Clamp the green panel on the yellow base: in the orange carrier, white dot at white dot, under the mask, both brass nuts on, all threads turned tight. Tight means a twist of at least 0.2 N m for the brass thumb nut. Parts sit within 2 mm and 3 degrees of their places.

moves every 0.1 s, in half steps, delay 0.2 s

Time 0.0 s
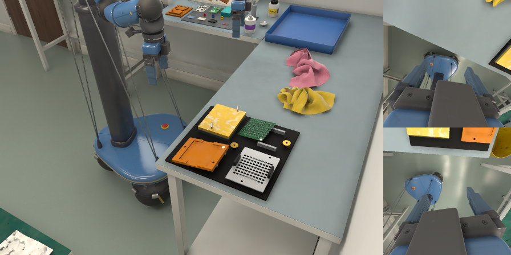C541 R468658497500600500473500404094e422623559 L542659576500600500473500404094e484609630

hold
B501498498
B505494492
B510488484
B515482476
B520476470
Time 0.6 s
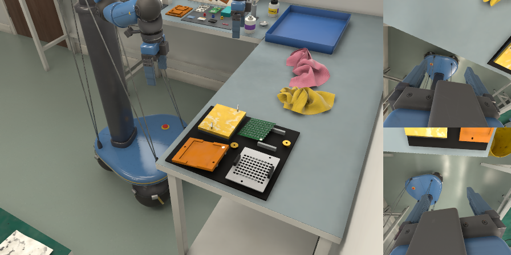C541 R466658495500600500472500404094e422623557 L542658572500600500472500404094e485609629

B524471464
B527467458
B529464452
R498500499 B530461449
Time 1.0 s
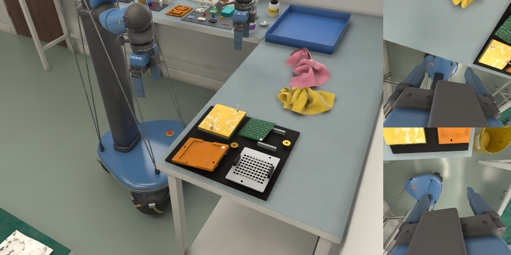C541 R460658477500600500462500407094e421623545 L543659546500600500462500407094e491609610

B532458446
B533457445
B533457445
B533458446
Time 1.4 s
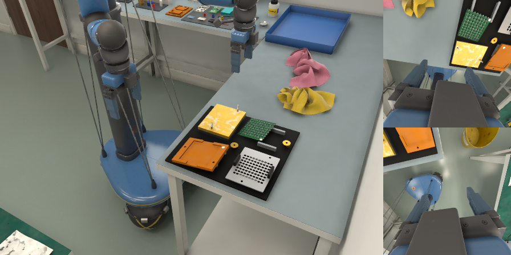C541 R445658450500600500448500415094e418623525 L538659505500600500448500415094e497609578

B532459447
B530462450
B527465455
B525469460
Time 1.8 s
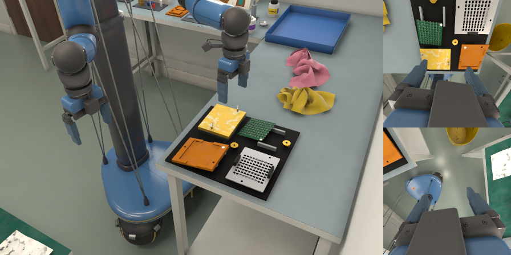C541 R425659425500600500434500425094e411623503 L526659464500600500434500425094e498608542

B522474465
B517479472
B513484479
B508490487
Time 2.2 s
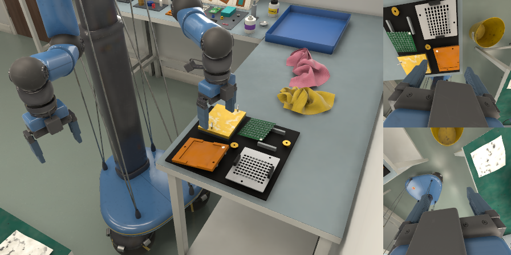C541 R408659410500600500426500433094e403623488 L512659436500600501426501433094e494608516

B504497494
hold
hold
hold
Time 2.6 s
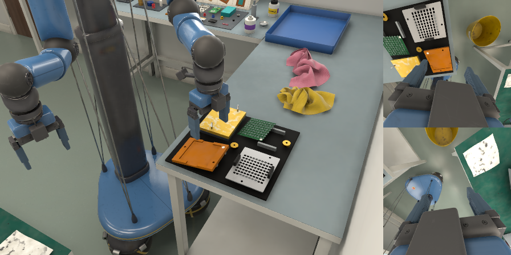C541 R403659406500600500424500436094e400623483 L508659428500600501424501435094e492608507

hold
hold
B500500500
R500508500e500508500 L500508500e500508500
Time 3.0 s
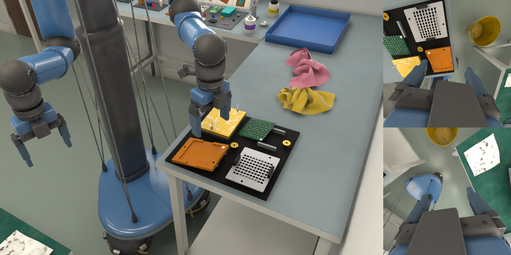C541 R403658407500600500424500435094e400623483 L509659430500600500424500435094e492609507

R501522504e500524500 L501522504e500524500
R501538504e500538500 L501538504e500538500
R500546500e500542502 L500548500e500542500
R500548498e500540502 L500550498e500540500
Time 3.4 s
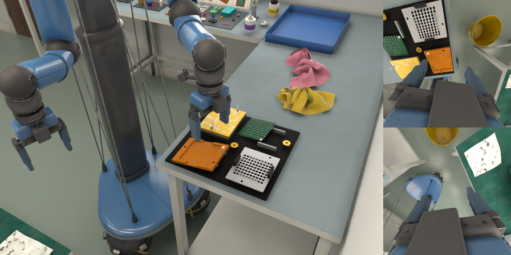C541 R403662407500600500424500435094e400625483 L509662430500600500424500435094e492611507

R500544498e500540502 L500542498e500540500
R500532500e500540498 L500530500e500540500
R500514502e499530496 L500514502e500530498
R500502502
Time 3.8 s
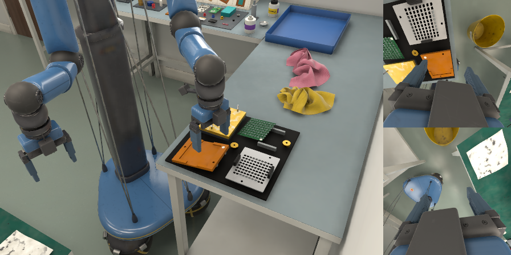C541 R403673406500600500424500435094e400634484 L509673429500600500424500435094e492620507

hold
hold
hold
R515510506500506500500 L510510511500506500500
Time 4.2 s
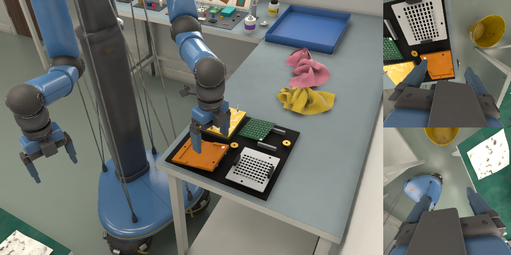C541 R403673407500600500424500435094e400638483 L509674430500600500424500435094e492624507

R536522515500514498482 L522520525500516500500
R565536529497522496500 L541534549500528500500
R588546540497532494500 L558542569500540500500
R604546548497538494500 L568540581500548500500
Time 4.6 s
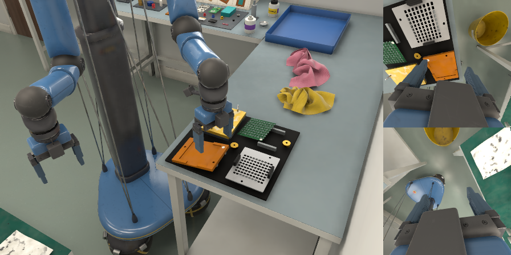C541 R409677409501600500419501441092e400638485 L512677433500600500418500442094e493625509

R610540549499540494500 L573532587500552500500
R614528549499542492500 L573522587500554500500
R616518550499542490500 L575514588500554500500
R616512550499542490500 L575508588500554498500
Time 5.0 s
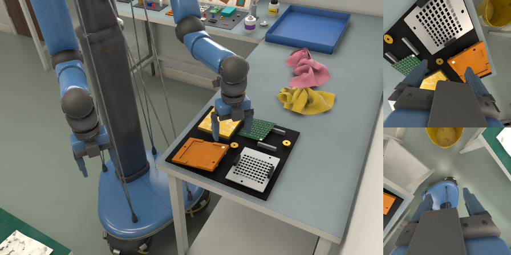C541 R432686419504600497406503467076e397637492 L528685452500600500403500476094e495631523

R618510550501542490500 L575506590500556498500
R620508550501544490500 L577506590502556500500
R620508550503544490500 L577508590502554500500
R620512550503542490500 L575508586502552498500
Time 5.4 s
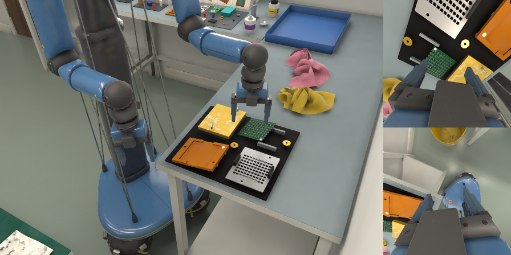C541 R458689430509599494400508498076e395638490 L544687472500600499402500518094e496634534

R618514550503542490500 L568506581500550498500
R614514551503542490500 L551502560500538500500
R608516548503538490500 L532502538502524500500
R584512535503528492500 L517500518502512498500
